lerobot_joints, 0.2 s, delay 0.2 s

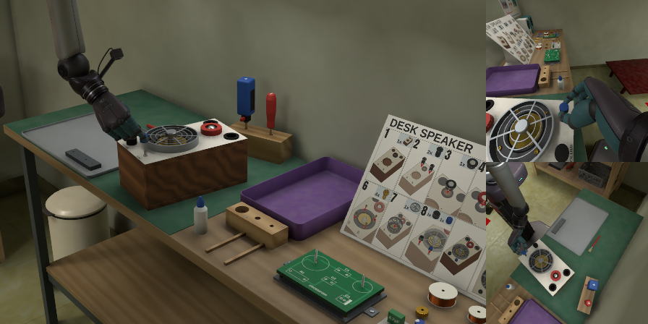R joints 14 47 -3 130 61 -47 49, 409 -236 184, 55 -24 -80, -39 -92 0, 8, tips 16 30 124, 16 62 125, 6 44 65, -10 41 57, -22 41 52. Torso joints 886. Base. Camera -424 -1495 821, 62 66 -43, 73 -68 1
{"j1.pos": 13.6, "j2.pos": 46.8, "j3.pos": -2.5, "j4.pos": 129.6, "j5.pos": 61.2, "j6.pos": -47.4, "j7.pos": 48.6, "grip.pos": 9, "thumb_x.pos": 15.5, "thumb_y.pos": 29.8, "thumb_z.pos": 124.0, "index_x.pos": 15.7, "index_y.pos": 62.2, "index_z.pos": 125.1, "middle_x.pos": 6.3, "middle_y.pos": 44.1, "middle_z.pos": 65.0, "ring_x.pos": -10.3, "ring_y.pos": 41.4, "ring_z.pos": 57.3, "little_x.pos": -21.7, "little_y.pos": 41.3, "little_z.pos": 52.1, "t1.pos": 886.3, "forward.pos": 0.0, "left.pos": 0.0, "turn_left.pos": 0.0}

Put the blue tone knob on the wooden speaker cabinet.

{"j1.pos": 14.3, "j2.pos": 50.9, "j3.pos": -2.3, "j4.pos": 127.9, "j5.pos": 60.4, "j6.pos": -48.9, "j7.pos": 51.5, "grip.pos": 0, "thumb_x.pos": 16.1, "thumb_y.pos": 36.9, "thumb_z.pos": 122.2, "index_x.pos": 16.6, "index_y.pos": 55.3, "index_z.pos": 123.2, "middle_x.pos": 6.2, "middle_y.pos": 44.1, "middle_z.pos": 65.7, "ring_x.pos": -10.5, "ring_y.pos": 41.6, "ring_z.pos": 57.2, "little_x.pos": -21.2, "little_y.pos": 40.9, "little_z.pos": 52.2, "t1.pos": 886.5, "forward.pos": -0.1, "left.pos": -0.1, "turn_left.pos": 0.0}
